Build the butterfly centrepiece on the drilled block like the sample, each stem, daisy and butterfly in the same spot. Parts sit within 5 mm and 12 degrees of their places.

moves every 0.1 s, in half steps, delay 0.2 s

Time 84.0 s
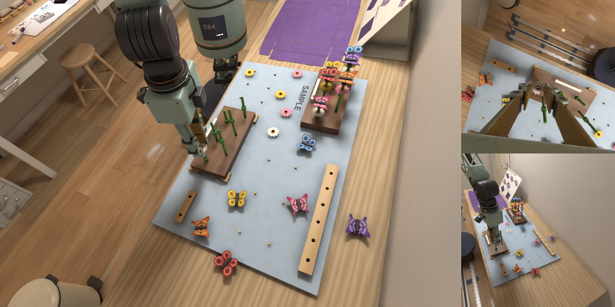C556 R457642352500600500515500599035e457482442

R500510500
R500512500
R500512500
R500512500
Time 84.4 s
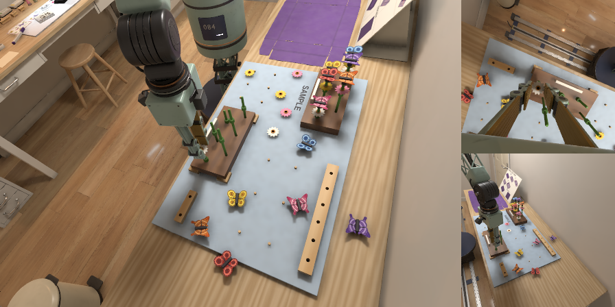C556 R457644352500600500515500599035e457483442

R500510500
R500510500
R500510500
R500512500
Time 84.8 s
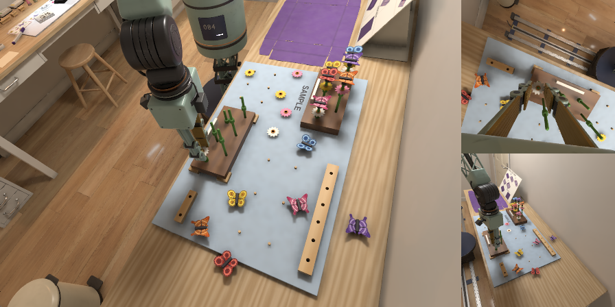C556 R457647352500600500515500599035e457485441

R501512502
R501510502
R500508500
R499510498
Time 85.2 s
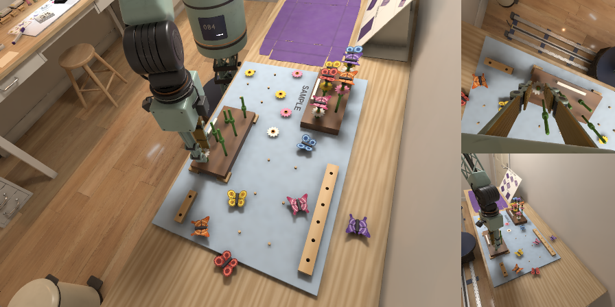C556 R457649352500600500515500599035e457486440

R500512500
R500512500
R500510500
R500510500
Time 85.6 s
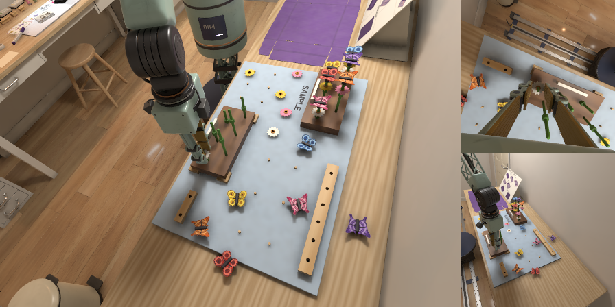C556 R457651352500600500515500599035e457487439

R500510500
R500510500
R500508500
R500504500
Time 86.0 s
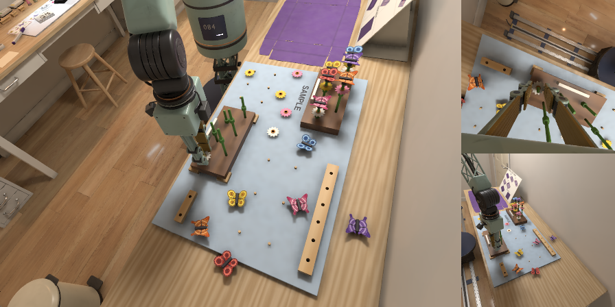C556 R457653352500600500515500599035e457488438

R500502500
hold
hold
hold
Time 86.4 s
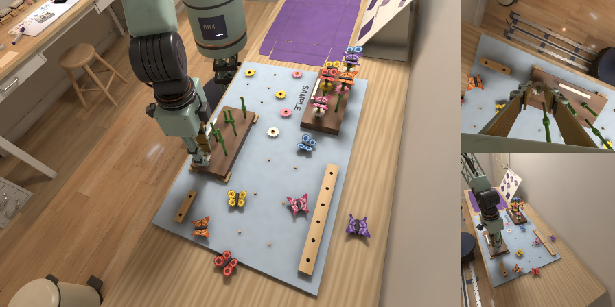C556 R457654352500600500515500599035e457488438

R500502500500500500517
hold
hold
hold
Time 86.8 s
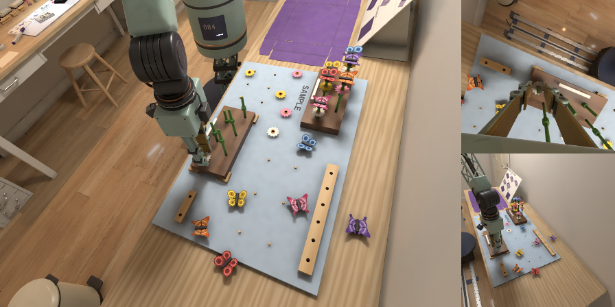C556 R457654352500600500515500599037e457488438

hold
hold
R500492500
R500478500
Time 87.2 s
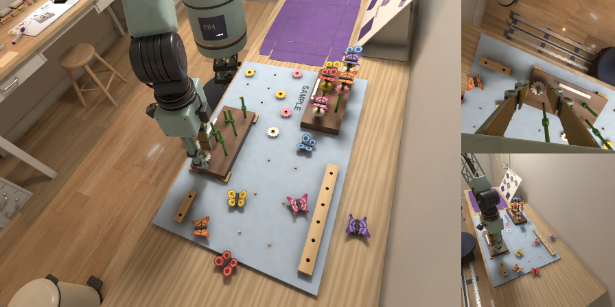C556 R457654352500600500515500599052e457489438

R500452500
R500426500
R506410508
R520408522
